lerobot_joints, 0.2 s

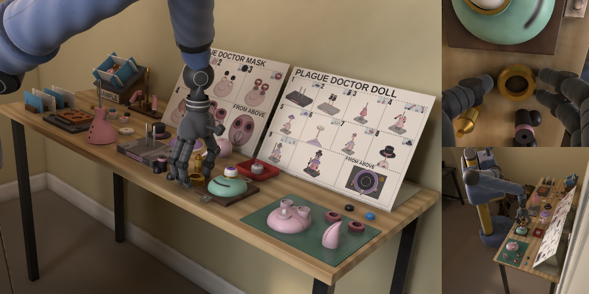R joints 42 131 -66 138 -59 8 -37, 221 -667 23, 0 0 -100, -80 60 0, 56, tips 0 -40 177, 15 39 178, -15 38 178. Torso joints 507. Base. Camera -953 -822 559, 93 7 -36, 10 -99 5
{"j1.pos": 42.2, "j2.pos": 131.1, "j3.pos": -65.5, "j4.pos": 138.1, "j5.pos": -58.8, "j6.pos": 8.5, "j7.pos": -36.8, "grip.pos": 37, "thumb_x.pos": 0.0, "thumb_y.pos": -40.2, "thumb_z.pos": 177.0, "index_x.pos": 15.2, "index_y.pos": 38.7, "index_z.pos": 178.4, "middle_x.pos": -15.2, "middle_y.pos": 38.5, "middle_z.pos": 178.3, "t1.pos": 507.4, "forward.pos": 0.0, "left.pos": 0.0, "turn_left.pos": 0.0}

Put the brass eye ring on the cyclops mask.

{"j1.pos": 42.2, "j2.pos": 131.0, "j3.pos": -65.5, "j4.pos": 138.1, "j5.pos": -58.8, "j6.pos": 8.4, "j7.pos": -36.8, "grip.pos": 36, "thumb_x.pos": 0.0, "thumb_y.pos": -37.8, "thumb_z.pos": 177.0, "index_x.pos": 15.2, "index_y.pos": 36.1, "index_z.pos": 178.4, "middle_x.pos": -15.2, "middle_y.pos": 35.8, "middle_z.pos": 178.3, "t1.pos": 507.4, "forward.pos": 0.0, "left.pos": 0.0, "turn_left.pos": 0.0}
